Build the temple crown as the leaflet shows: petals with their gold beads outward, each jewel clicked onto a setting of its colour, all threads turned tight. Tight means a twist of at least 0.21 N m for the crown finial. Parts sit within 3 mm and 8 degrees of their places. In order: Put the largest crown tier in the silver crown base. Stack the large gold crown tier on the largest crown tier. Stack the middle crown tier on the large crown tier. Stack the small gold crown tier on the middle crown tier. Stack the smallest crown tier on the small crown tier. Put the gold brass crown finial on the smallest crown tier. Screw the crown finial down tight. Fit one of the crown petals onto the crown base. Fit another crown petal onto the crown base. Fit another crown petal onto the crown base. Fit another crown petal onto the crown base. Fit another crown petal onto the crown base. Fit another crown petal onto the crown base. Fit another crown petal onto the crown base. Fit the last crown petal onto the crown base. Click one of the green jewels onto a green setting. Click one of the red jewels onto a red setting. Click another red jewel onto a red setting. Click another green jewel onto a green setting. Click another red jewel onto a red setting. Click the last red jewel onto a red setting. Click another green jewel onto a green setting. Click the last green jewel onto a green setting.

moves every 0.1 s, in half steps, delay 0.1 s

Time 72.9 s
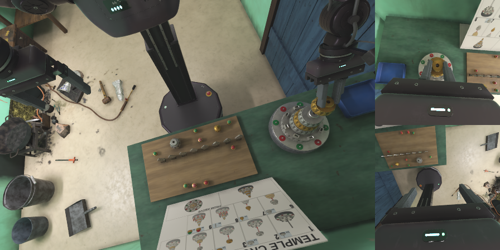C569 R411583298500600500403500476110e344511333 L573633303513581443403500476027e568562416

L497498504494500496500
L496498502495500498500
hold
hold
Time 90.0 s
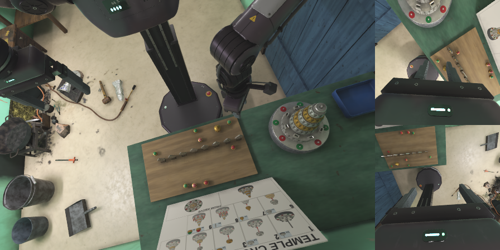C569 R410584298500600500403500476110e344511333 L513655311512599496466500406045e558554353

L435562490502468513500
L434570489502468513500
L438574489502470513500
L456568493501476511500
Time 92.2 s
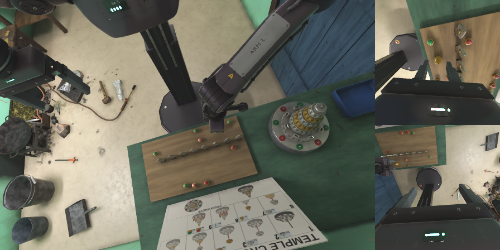C569 R410583298500600500403500476110e344511333 L496680308500600500498500400045e549572342

L495526498
L496536500
L501538502
L501532502
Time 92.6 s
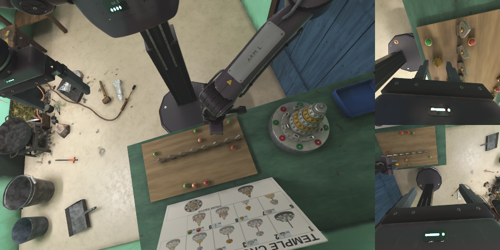C569 R410584298500600500403500476110e344511333 L495687307500600500498500400045e547576341

L499522503
L501510502
hold
hold
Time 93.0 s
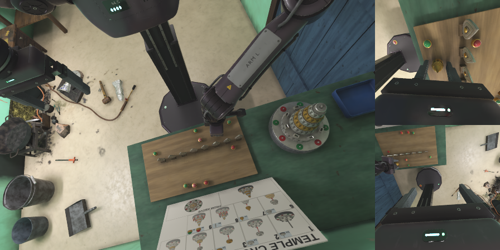C569 R410583298500600500403500476110e344511333 L496691307500600500498500400045e546578341

L499500503498500501460
L499500503498500501460
L499498503500500500460
L501498502500500500461
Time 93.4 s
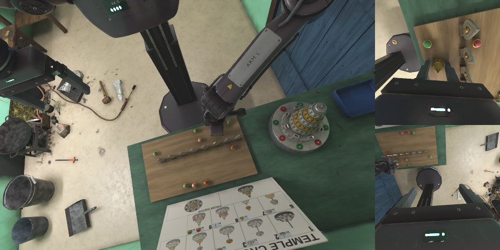C569 R410583298500600500403500476110e344511333 L495691307500600500498500400029e546578341

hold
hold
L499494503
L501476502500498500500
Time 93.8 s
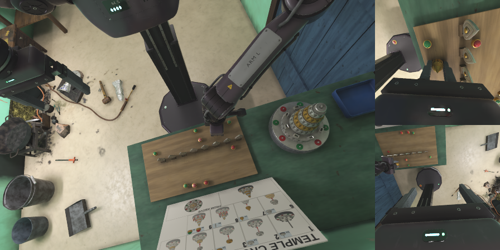C569 R410583298500600500403500476110e344511333 L495690307499600500498500400029e546578341

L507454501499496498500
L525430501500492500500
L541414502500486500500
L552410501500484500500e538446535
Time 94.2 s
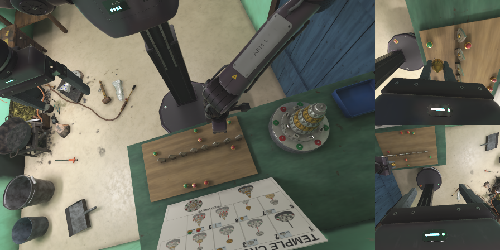C569 R410584298500600500403500476110e344511333 L500676307500600499504499400030e553570346

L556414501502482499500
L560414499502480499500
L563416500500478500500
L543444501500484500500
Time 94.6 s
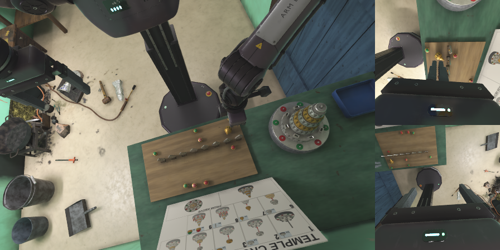C569 R410583298500600500403500476110e344511333 L514658307500600499519499402000e561560356

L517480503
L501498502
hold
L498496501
